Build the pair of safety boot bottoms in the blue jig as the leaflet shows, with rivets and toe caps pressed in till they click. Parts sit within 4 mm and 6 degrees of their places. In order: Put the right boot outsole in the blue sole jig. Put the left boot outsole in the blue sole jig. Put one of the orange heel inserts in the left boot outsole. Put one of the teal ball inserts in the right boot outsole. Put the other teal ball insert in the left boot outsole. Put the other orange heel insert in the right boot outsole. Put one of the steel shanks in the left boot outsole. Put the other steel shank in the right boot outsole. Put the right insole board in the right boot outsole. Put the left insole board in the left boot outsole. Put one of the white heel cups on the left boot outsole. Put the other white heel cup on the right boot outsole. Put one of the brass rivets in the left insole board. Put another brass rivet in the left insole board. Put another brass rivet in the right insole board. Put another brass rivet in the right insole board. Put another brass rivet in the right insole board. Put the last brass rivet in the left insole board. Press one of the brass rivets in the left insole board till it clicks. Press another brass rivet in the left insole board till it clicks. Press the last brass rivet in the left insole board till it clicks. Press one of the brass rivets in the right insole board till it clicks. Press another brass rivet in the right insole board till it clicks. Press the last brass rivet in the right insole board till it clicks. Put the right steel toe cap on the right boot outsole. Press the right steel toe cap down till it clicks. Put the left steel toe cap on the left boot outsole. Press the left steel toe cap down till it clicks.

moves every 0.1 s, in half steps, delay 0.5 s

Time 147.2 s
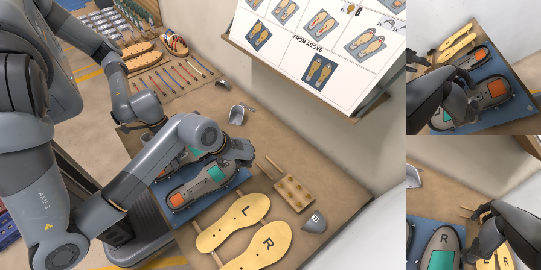C553 R514646333497600499598503522046t517504622i527589623m506544575r487540566e421611271 L460658344487598515431480570012t517473608i526434609m506456575r487460567e401609430

R527524580500464500500
R527526580500464502500
R527530582500464502500
R525534579500466500500
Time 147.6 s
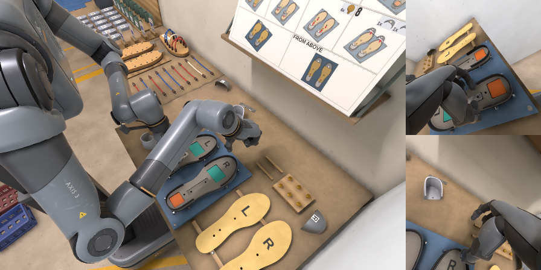C553 R520648351496600497588505547046t517504622i527589623m506544575r487540566e437612276 L460658344487598515431480570012t517473608i526434609m506456575r487460567e401609430

R526536577500466500500
R522532571502468502500
R516524552502478500500
R508516533500486500500
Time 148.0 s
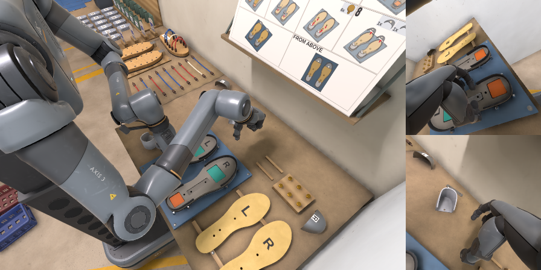C553 R526653368495600495572507570046t517504622i527589623m506544575r487540566e452611285 L460658344487598515431480570012t517473608i526434609m506456575r487460567e401609430

R502508514
hold
hold
R500500500
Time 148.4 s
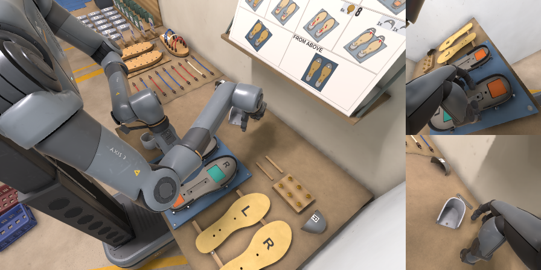C553 R532661384496600494553508585046t517504622i527589623m506544575r487540566e464608297 L460658344487598515431480570012t517473608i526434609m506456575r487460567e401609430

R502500502
R509502507
R519506514
R532510524
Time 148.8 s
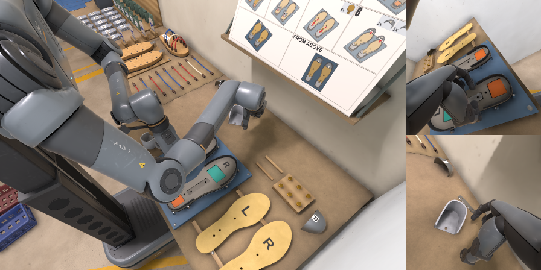C553 R533662387496600493549508587046t517504622i527589623m506544575r487540566e467607301 L460658344487598515431480570012t517473608i526434609m506456575r487460567e401609430

R539512531
R533514526
R518518516502500498500
R507520509
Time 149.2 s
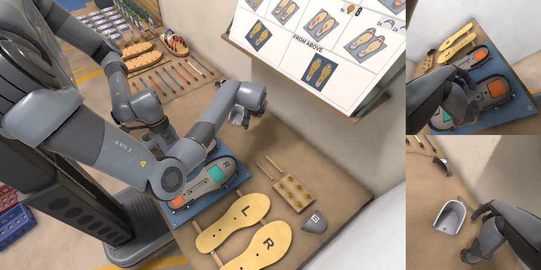C553 R534663388496600493549508587046t517504622i527589623m506544575r487540566e467607302 L460658344487598515431480570012t517473608i526434609m506456575r487460567e401609430

R499520506
R487512513500500500500
R478506520
R473506523
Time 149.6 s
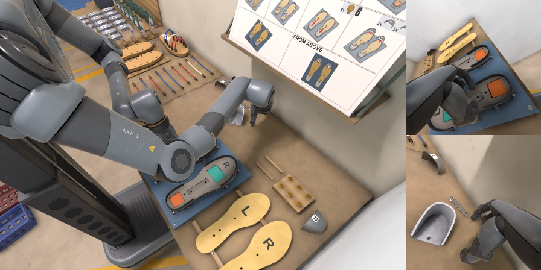C553 R541665393496600493549508587046t517504622i527589623m506544575r487540566e472604310 L460658344487598515431480570012t517473608i526434609m506456575r487460567e401609430

R473504521
R480490514i500501501
R487476507
R496468504
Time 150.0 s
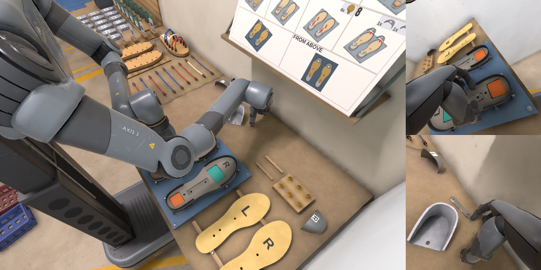C553 R540668396497600494549507587045t517504622i527588623m506544575r487540566e472604313 L460658344487598515431480570012t517473608i526434609m506456575r487460567e401609430

R500472500
R500482498
R500494500
hold
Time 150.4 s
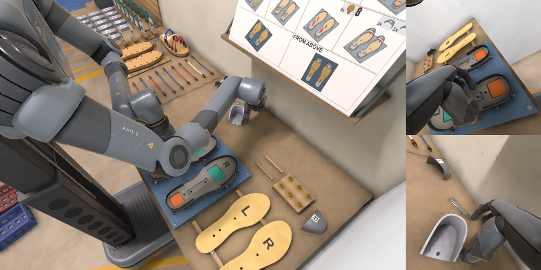C553 R536668400497600494549507587046t517504622i527589624m506544575r487540566e470606314 L460658344487598515431480570012t517473608i526434609m506456575r487460567e401609430

hold
R498486498
R495472489500504500500
R482466466500514500500
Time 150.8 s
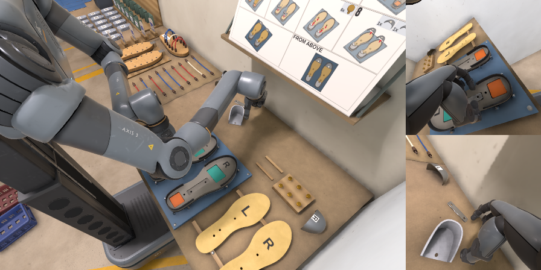C553 R535662400497600494549507587046t517504622i527589624m506544575r487540566e470606313 L460658344487598515431480570012t517473608i526434609m506456575r487460567e401609430

R465468440500524498500
R455470420502532498500
R450472412502536498500
R450474408500536500500
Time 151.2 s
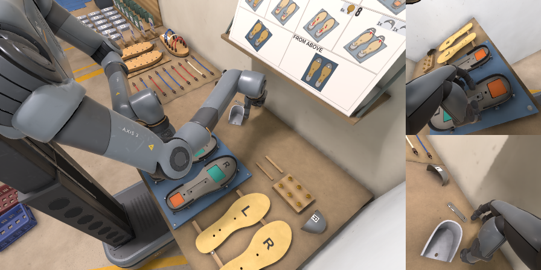C553 R535660400496600494549507587046t517504622i527589624m506544575r487540566e470606312 L460658344487598515431480570012t517473608i526434609m506456575r487460567e401609430

R450476410500536500500
R450476410500538500500
R450476408500538498500
R454476404500538498500
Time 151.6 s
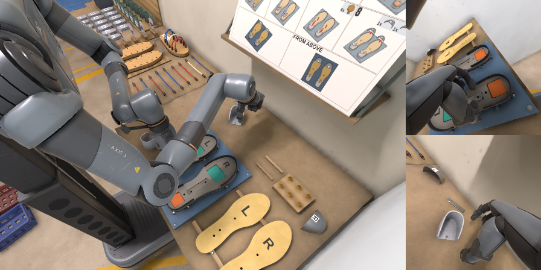C553 R528653386497600496565505576046t517504622i527589624m506544575r487540566e462610300 L460658344487598515431480570012t517473608i526434609m506456575r487460567e401609430

R463476403500538500500
R473476400500538500500
R481478399498538500500
R493478397498536500500
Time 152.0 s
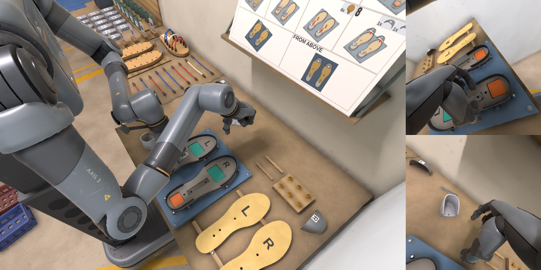C553 R517648367497600498584504555046t517504622i527589624m506544575r487540566e446614286 L460658344487598515431480570012t517473608i526434609m506456575r487460567e401609430

R507480398500534498500e455482471
R527482402500530498500
R546484409498526500500
R567488423498520500500
